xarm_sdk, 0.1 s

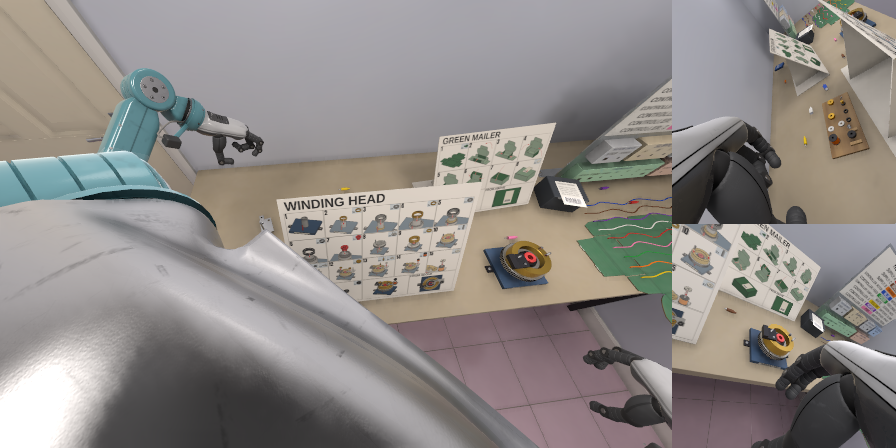R 339 -331 252, 0 0 -100, 98 17 0, 57, tips 15 10 124, 24 82 125, 7 83 125. L 279 523 312, 0 0 -100, -92 39 0, 30, tips 16 -16 109, 16 -79 111, 6 -44 74. Base. Head 39 58. Camera 76 43 730, 41 33 -85, 63 -78 0
right.set_servo_cartesian([339.5, -331.3, 252.5, 179.9, -0.1, 100.1])
right.set_gripper_position(504)
right.move_thumb(15.3, 10.5, 124.4)
right.move_index(23.5, 82.2, 125.3)
right.move_middle(6.6, 82.6, 125.4)
left.set_servo_cartesian([278.8, 522.6, 312.5, -179.9, -0.1, -112.7])
left.set_gripper_position(267)
left.move_thumb(15.6, -16.2, 109.0)
left.move_index(15.6, -79.0, 110.6)
left.move_middle(6.3, -43.6, 74.0)
base.move(0.0, 0.0, 0.0)
head.move(39.0, 58.3)

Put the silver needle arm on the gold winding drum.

right.set_servo_cartesian([339.2, -331.4, 252.5, 179.9, -0.1, 100.1])
right.set_gripper_position(503)
right.move_thumb(15.2, 9.9, 124.4)
right.move_index(23.5, 82.4, 125.3)
left.set_servo_cartesian([275.0, 525.8, 254.7, -179.9, 0.0, -114.7])
left.set_gripper_position(297)
left.move_thumb(15.4, -14.1, 109.3)
left.move_index(15.5, -79.9, 110.8)
left.move_middle(6.3, -43.7, 74.1)
base.move(0.1, -0.2, 0.0)
